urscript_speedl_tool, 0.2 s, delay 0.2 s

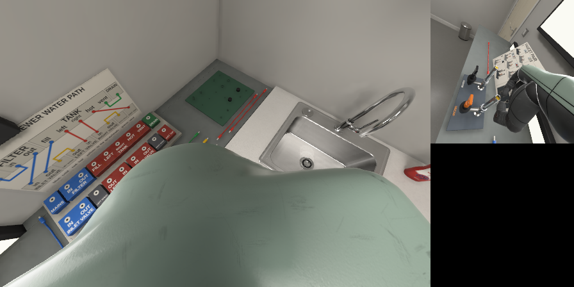R -688 523 -436, 0 100 -1, -89 0 -45, 7, tips 23 38 129, 24 75 131, 8 53 89, -13 49 80. Base. Camera 1639, 0 91 41, 100 0 0

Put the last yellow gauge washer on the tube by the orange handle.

speedl(in_tool([0.013, -0.005, 0.000, 0.00, 0.03, 0.70]), a=5)
rq_move(240)
set_thumb([0.000, 0.000, 0.000])
set_index([0.000, 0.000, 0.000])
set_middle([0.000, 0.000, 0.000])
set_ring([0.000, 0.000, 0.000])
set_base([0.000, 0.000, 0.00])
